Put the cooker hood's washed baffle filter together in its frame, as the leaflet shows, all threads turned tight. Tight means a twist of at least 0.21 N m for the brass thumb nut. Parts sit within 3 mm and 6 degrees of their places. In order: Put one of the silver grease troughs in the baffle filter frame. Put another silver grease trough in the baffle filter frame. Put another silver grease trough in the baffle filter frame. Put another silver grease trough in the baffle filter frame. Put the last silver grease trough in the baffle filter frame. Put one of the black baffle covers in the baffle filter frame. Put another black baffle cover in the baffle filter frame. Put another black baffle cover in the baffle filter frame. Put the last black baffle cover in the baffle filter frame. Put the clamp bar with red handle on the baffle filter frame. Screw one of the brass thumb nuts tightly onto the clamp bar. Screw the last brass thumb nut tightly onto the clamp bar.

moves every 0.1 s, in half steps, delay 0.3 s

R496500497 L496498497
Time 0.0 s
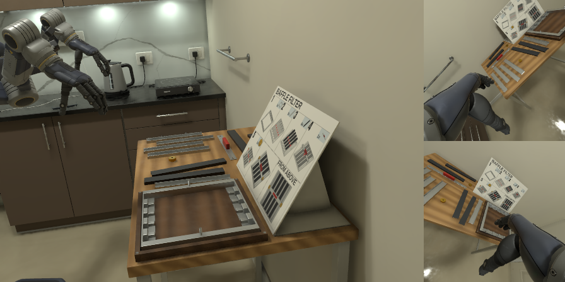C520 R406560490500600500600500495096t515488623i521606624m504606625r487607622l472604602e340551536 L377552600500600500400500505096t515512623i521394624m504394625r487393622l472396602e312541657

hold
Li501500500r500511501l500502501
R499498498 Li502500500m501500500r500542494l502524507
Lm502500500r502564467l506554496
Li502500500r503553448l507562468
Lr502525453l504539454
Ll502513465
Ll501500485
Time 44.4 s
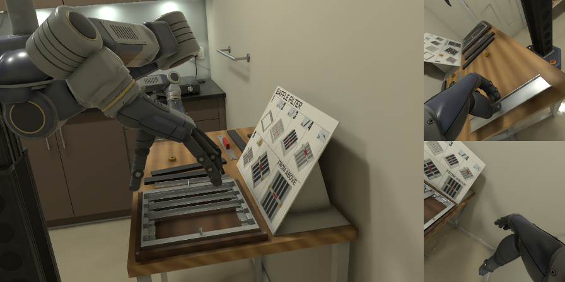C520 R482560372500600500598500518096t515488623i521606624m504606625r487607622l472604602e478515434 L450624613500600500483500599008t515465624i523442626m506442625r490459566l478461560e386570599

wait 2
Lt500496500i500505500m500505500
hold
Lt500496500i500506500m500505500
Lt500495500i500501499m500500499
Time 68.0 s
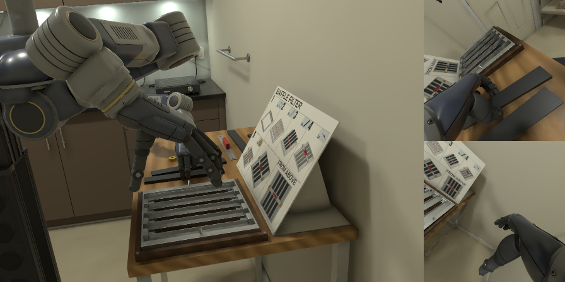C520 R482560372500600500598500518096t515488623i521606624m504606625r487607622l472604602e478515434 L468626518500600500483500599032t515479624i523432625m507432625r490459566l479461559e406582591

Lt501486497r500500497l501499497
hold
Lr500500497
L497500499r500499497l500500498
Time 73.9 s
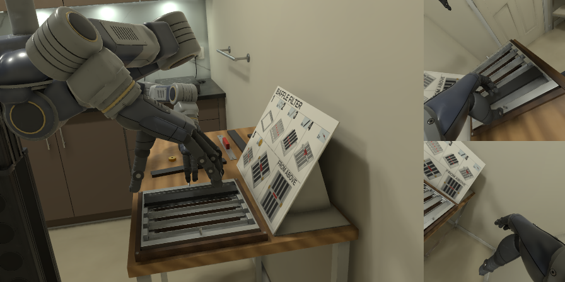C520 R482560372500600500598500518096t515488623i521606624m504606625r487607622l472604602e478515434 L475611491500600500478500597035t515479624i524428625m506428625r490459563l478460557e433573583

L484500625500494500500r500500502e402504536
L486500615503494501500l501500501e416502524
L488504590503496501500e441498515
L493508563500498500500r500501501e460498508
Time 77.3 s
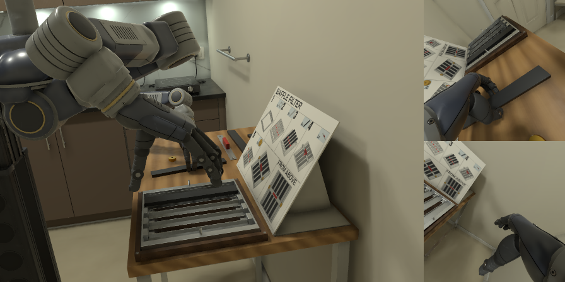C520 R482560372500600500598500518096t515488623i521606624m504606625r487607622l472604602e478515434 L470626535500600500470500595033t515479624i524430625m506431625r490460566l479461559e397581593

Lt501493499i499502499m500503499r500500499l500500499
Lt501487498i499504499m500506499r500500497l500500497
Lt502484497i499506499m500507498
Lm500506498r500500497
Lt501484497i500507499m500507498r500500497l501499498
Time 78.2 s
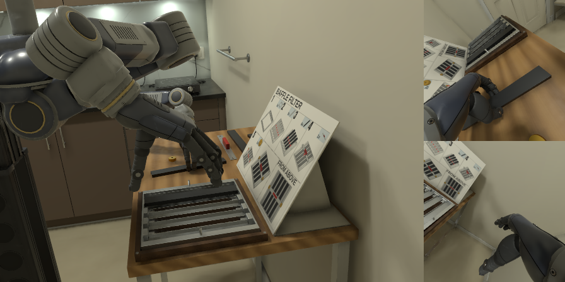C520 R482560372500600500598500518096t515488623i521606624m504606625r487607622l472604602e478515434 L470626535500600500470500595029t515477625i524433625m507433625r490460561l479460555e397581593

L499472498t501484496r500499497l500500498e506484508
L499446494e513472514
L499428485e523466516
L503432459502502499500i499507498r500499499l500499499
L507448430504504500500
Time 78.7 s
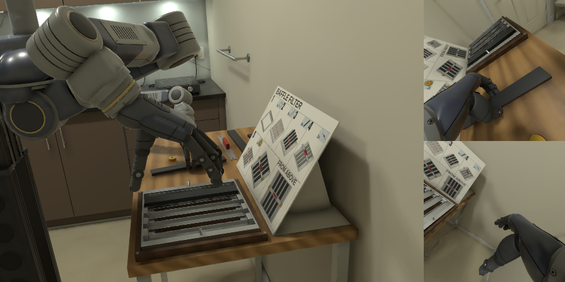C520 R482560372500600500598500518096t515488623i521606624m504606625r487607622l472604602e478515434 L470622535500600500470500595029t515477625i524433626m507433626r490459558l479460553e398577595

L510472400507506501500
L515492378508506503500r500499499l500499499e612478471
L515498364508506503500e627476450
L514498362507508501500e626478431
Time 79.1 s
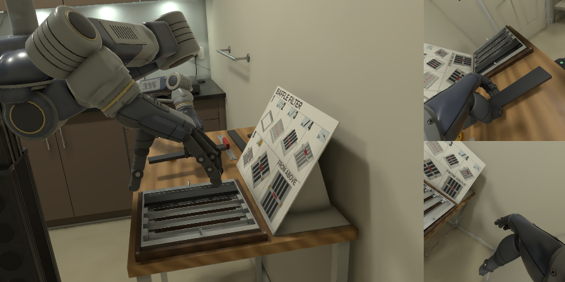C520 R481560372500600500598500518096t515488623i521606624m504606625r487607622l472604602e478515434 L472608520500600503473497596029t515477624i524433625m507433626r490458557l478459552e412572595

L513498361507508501500e621482411
L514500362507506501500e611480398
L514500371506506499500e594478391
L514498385506506499500e573480394
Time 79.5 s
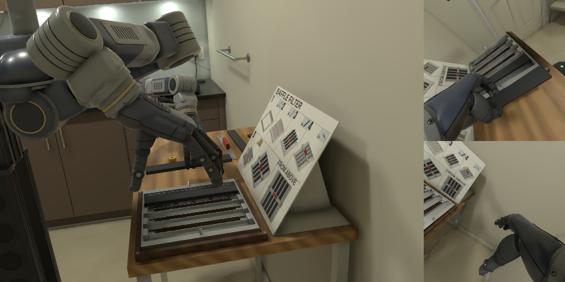C520 R482560372500600500598500518096t515488623i521606624m504606625r487607622l472604602e478515434 L475608494498600509478490597029t515477624i524433625m507433626r490458556l478458551e440566579

L510500413504504500500e547488418
L505504446502502499500e525496446
L502520477e507510477
L500534496e498518492
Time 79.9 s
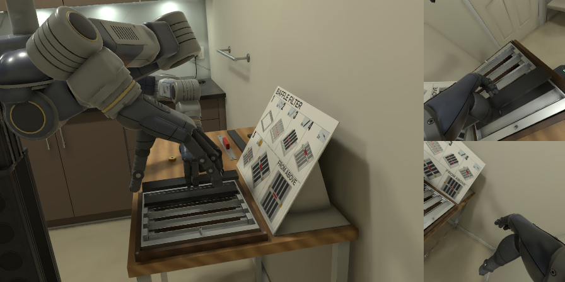C520 R482560372500600500598500518096t515488623i521606624m504606625r487607622l472604602e478515434 L478608467497599515483484597029t515477624i524433625m507433626r490458556l478458551e457562557

L498534501e496516500
L499524503
hold
L498502501
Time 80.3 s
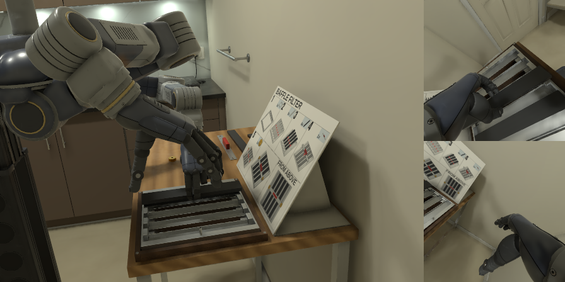C520 R482560372500600500598500518096t515488623i521606624m504606625r487607622l472604602e478515434 L478614461497599516483484597029t515477624i524433625m507433626r490458556l478458551e457564554

hold
hold
hold
hold
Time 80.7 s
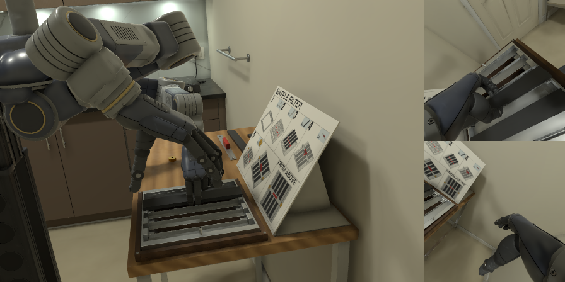C520 R482560372500600500598500518096t515488623i521606624m504606625r487607622l472604602e478515434 L479616461498599516483484597029t515477624i524433625m507433626r490458556l478458551e457565554

hold
L497498504
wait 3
L499506503501500502500
L499514503499500503500
L499514503
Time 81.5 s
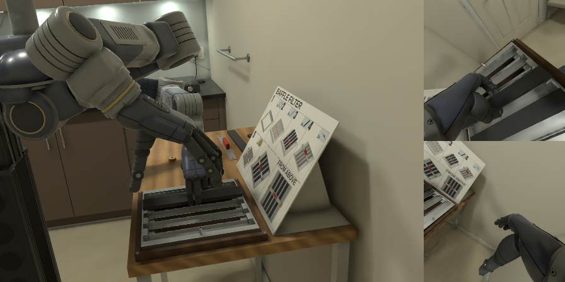C520 R482560372500600500598500518096t515488623i521606624m504606625r487607622l472604602e478515434 L479616462498599516483484597029t515477624i524433625m507433626r490458556l478458551e457565554

L497510504
L497506508
L496504511
L496504511488500499500
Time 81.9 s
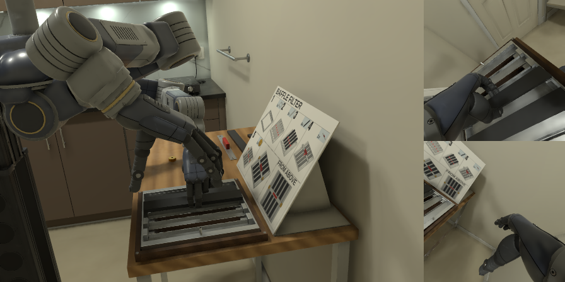C520 R482560372500600500598500518096t515488623i521606624m504606625r487607622l472604602e478515434 L479619462496599515483484597029t515477624i524433625m507433626r490458556l478458551e456567554

L495508509479500497500
L496508506480500496500
L497508504485500496500
L497508504
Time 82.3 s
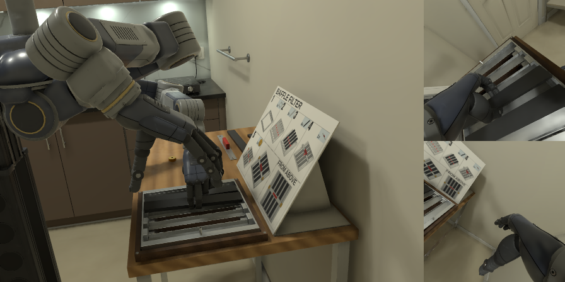C520 R482560372500600500598500518096t515488623i521606624m504606625r487607622l472604602e478515434 L479620463497600509483490598029t515477624i524433625m507433626r490458556l478458551e453571559

hold
hold
hold
L499494494521500501500
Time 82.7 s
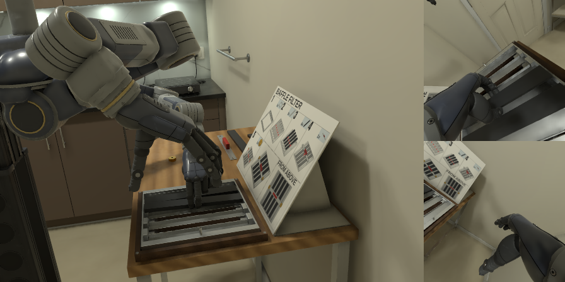C520 R481560372500600500598500518096t515488623i521606624m504606625r487607622l472604602e478515434 L478621463499600500483500599029t514477624i524433625m507433625r490458556l478458551e449574562

L500482487537498502500e556436440
L500476487525498501500e540446454
L497476495
L496486502502500499500t502485497m499508497r499499500
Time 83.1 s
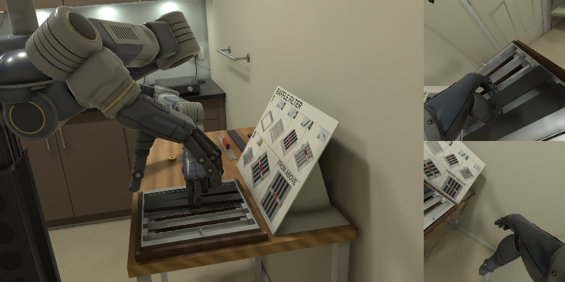C520 R482560372500600500598500518096t515488623i521606624m504606625r487607622l472604602e478515434 L479620463498599510483490598029t514477624i524433625m507432625r490458556l478458551e455568555

hold
L496498502
hold
hold
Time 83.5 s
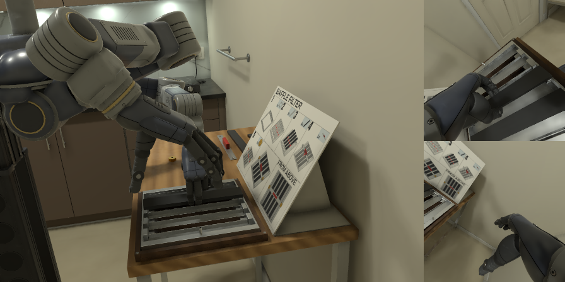C520 R482560372500600500598500518096t515488623i521606624m504606625r487607622l472604602e478515434 L479616462498598518482482597029t515477624i524433625m506433625r490457556l478458551e457564553

hold
L498504501499502503500
L500512500
L500514500501502502500
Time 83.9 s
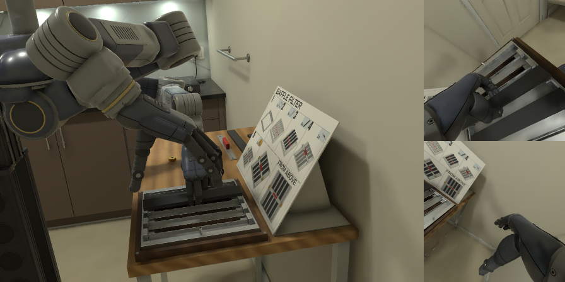C520 R482560372500600500598500518096t515488623i521606624m504606625r487607622l472604602e478515434 L479616462498598518482482597029t515477624i524433625m506433625r489457556l478458551e457564553

L498510501
L496506506
L496504511497500499500
L496504511488500497500
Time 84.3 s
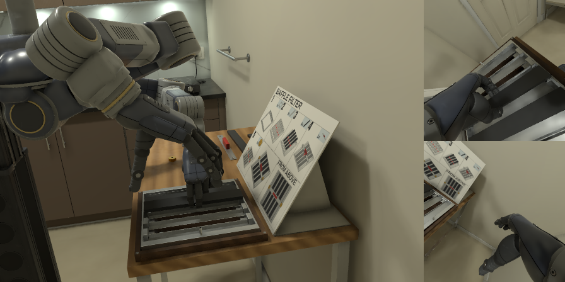C520 R482560372500600500598500518096t515488623i521606624m504606625r487607622l472604602e478515434 L479619462496598518484482597029t515477624i524433625m506433625r489457556l478458551e457566552

L495506509479500497500
L496506506479500497500
L498506505485500496500t500485497
L499502503492500497500
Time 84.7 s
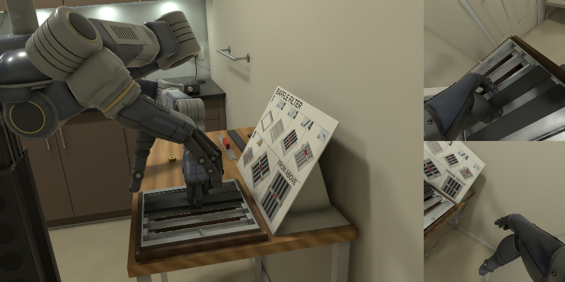C520 R482560372500600500598500518096t515488623i521606624m504606625r487607622l472604602e478515434 L479620463498599512484488598029t515477624i524433625m506433625r489457556l478458551e453570558

L498500501
hold
hold
Lt500489498i499505499m500506498
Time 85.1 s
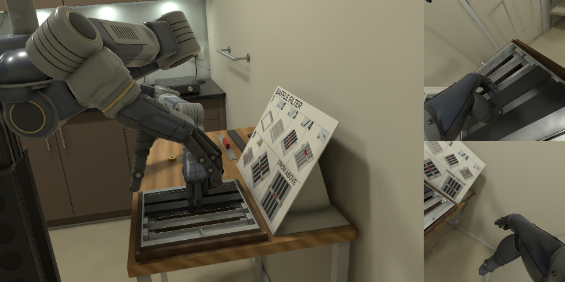C520 R482560372500600500598500518096t515488623i521606624m504606625r487607622l472604602e478515434 L479621463499600502484498599029t515477625i524433625m506433625r489457556l478458551e450574561

Lt500496499i500502499m500502499
Lt500501500i500499500m500499500
Lt500502500i500498500m500498500
Lt500503500i500497500m500497500
Li500497500
Lm500498500
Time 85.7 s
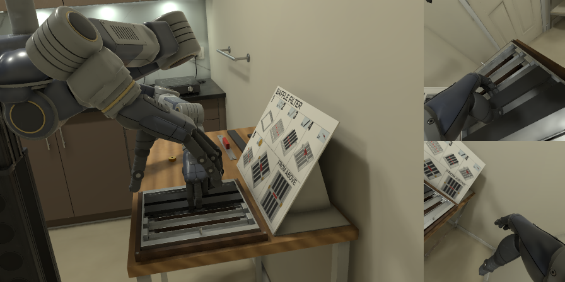C520 R482560372500600500598500518096t515488623i521606624m504606625r487607622l472604602e478515434 L479621463499600502484498599032t515479625i524431625m506431625r489457556l478458551e450574561

Lt500502500
hold
L496488502
L497474504t500502500
L500456509500498500500t500501500i500499500m500499500r500500501l500501501e508476507
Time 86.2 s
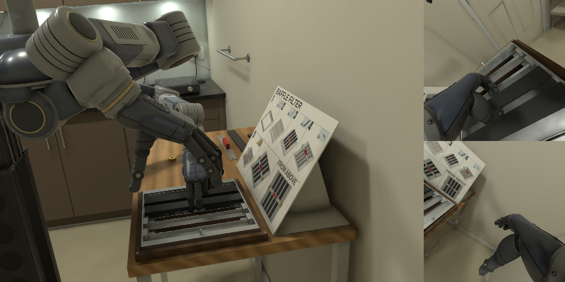C520 R482560372500600500598500518096t515488623i521606624m504606625r487607622l472604602e478515434 L479621463499600502484498599036t515480624i524428625m506429625r489457556l478458551e450574561

L502448519500494500500t500499500r500502504l501502503e505470515
L509462542500484500500t500498500r500501503l501502506e488482535
L517484572500476500500t500498500r500502506l501501503e468496553
L525496599500466500500t500498500r500500504l501502503e449504569
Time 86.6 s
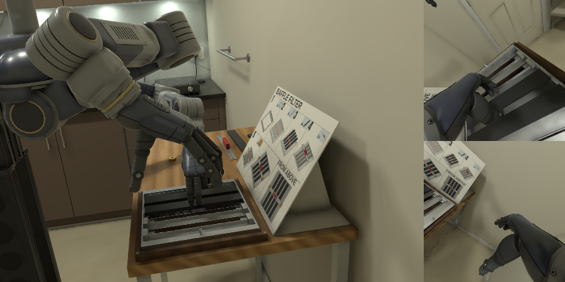C520 R482560372500600500598500518096t515488623i521606624m504606625r487607622l472604602e478515434 L479614464499600502483498598038t515482624i524428625m506428625r490457556l478458551e451569563

L530498619500458500500r500500504l501501503e434506576
L533498628500456500500r500500502l500501504e426506573
L534500630500456500500r500500502l500500502e426506562
L534500628500454500500r500500502l500500501e429502552
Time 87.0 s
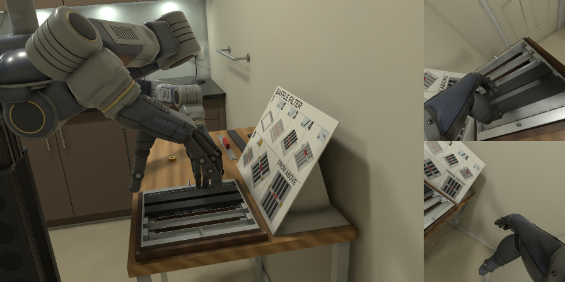C520 R482560372500600500598500518096t515488623i521606624m504606625r487607622l472604602e478515434 L484611482499600502462498592036t515479624i524428625m506428625r490459562l479461556e441569577

L534500628502454499500r500500502e432500544
L534498628502456499500r500501501e438498536
L534498628501456497500e446500526
L535498629501454497500e450498522
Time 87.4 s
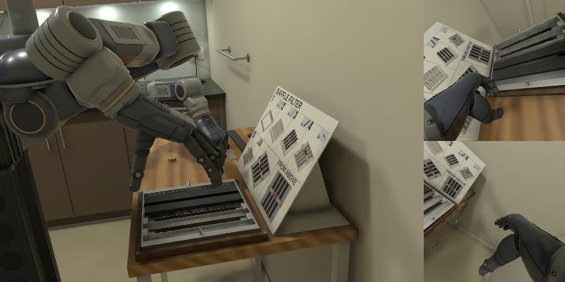C520 R482560372500600500598500518096t515488623i521606624m504606625r487607622l472604602e478515434 L492611511499600501432499573036t515479624i524428625m506428625r490459565l478461559e424570590

L533500628500454500500e461496516
L533500628500454500500e470494512
L534498628502454499500e480494509
L535498629502454499500e490492507
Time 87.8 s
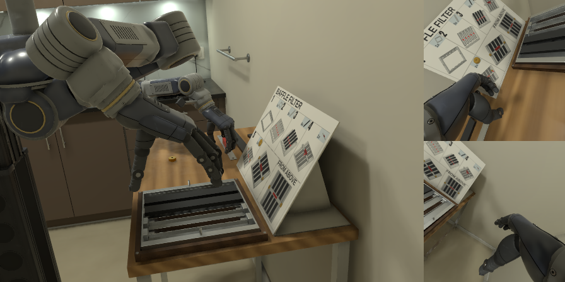C520 R482560372500600500598500518096t515488623i521606624m504606625r487607622l472604602e478515434 L501611539500600500411499546036t515479624i524428625m506428625r490460566l478461559e413570595

L534498628500456500500e497492504
L532498622501458497500e505490502
L529500611501460497500e512490501
L524500586502468499500e514494498
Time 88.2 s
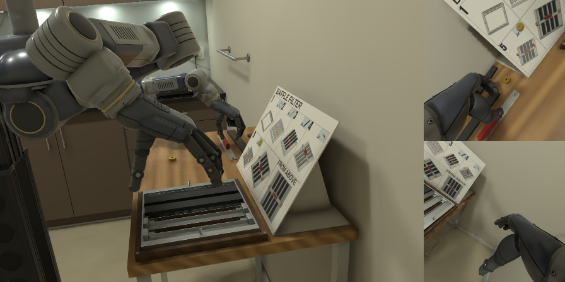C520 R482560372500600500598500518096t515488623i521606624m504606625r487607622l472604602e478515434 L509611568499600500401499512036t515479624i524428625m506428625r490460566l478461559e409568597

L516506561502478499500e516496497
L508524531502488499500
L503540510502494499500
L499536498
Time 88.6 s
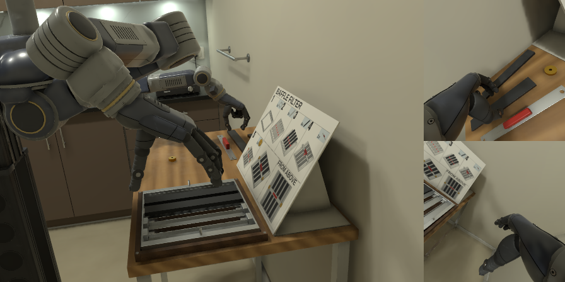C520 R482560372500600500598500518096t515488623i521606624m504606625r487607622l472604602e478515434 L515611591500600499401500485036t515479624i524428625m506428625r490460566l478461559e412567597

L497524499
L497510499
L497502499
hold
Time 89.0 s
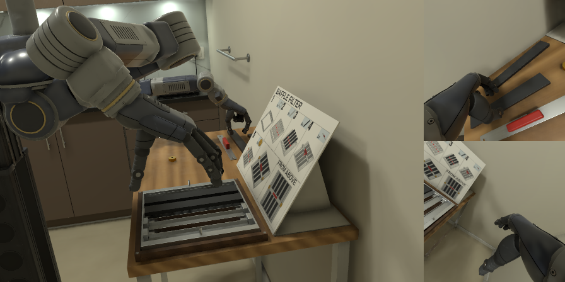C520 R482560372500600500598500518096t515488623i521606624m504606625r487607622l472604602e478515434 L516619593500600500402500480036t515479624i524428625m506428625r490460566l478461559e412570595

hold
hold
hold
L499498498
L500496496
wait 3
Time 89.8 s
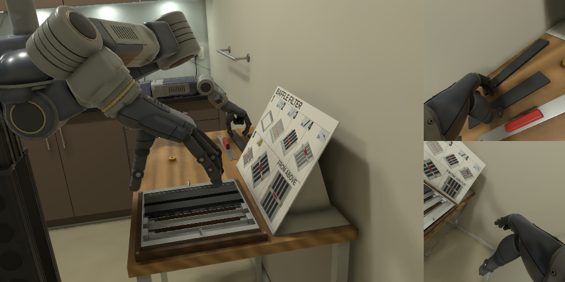C520 R482560372500600500598500518096t515488623i521606624m504606625r487607622l472604602e478515434 L516620593500600500402500480036t515479624i524428625m506428625r490460566l478461559e412571595

L496514500t500502500i500498500m500498500
L496530502
L498532501
L499522498
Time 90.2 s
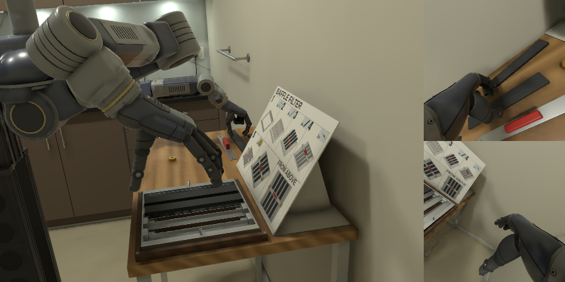C520 R482560372500600500598500518096t515488623i521606624m504606625r487607622l472604602e478515434 L516620593500600500402500481036t515479624i524428625m506428625r490460566l478461559e412571595

L497512499
hold
hold
hold
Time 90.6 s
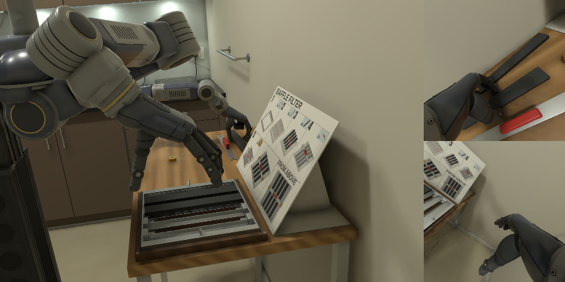C520 R482560372500600500598500518096t515488623i521606624m504606625r487607622l472604602e478515434 L516626593500600500402500481040t515481624i524426625m506426625r490460566l478461559e412574594

Lt500496500i500504500m500504500
Lt500495500i500505500m500505500
Li500505500m500505500
Lt500495500i500505500m500505500
Lt500495500i500505500m500505500
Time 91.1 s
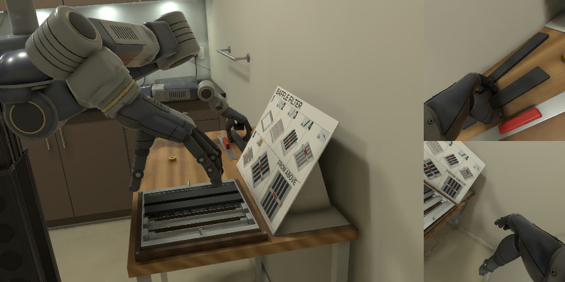C520 R482560372500600500598500518096t515488623i521606624m504606625r487607622l472604602e478515434 L516626593500600500402500481037t515480624i524427625m506428625r490460566l478461559e412574594

Lt500499500i500505500m500501500
Lt501494499i499502499m500502499
Lt501488497i499503499m500504498r500499498l501499498
Lt501482496i499505498m500506497r500500497
